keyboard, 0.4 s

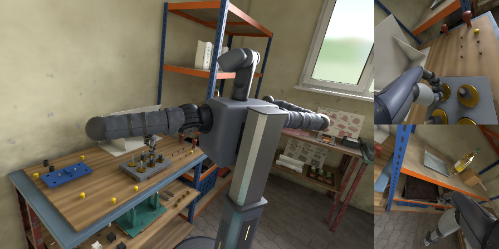R 486 403 1310, 0 100 0, -47 0 88, 96, tips 15 -12 123, 21 106 124, 4 106 125, -13 107 122, -28 104 102. L -147 556 1030, 0 100 0, -3 0 -100, 12, tips 15 -34 125, 25 -60 126, 6 -62 125, -10 -43 56, -22 -41 51. Base. Camera 632, 4 33 94, 99 -12 0

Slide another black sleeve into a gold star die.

L> f7 z3 thumb -2 20 6 index 2 -13 3 middle 1 -10 3
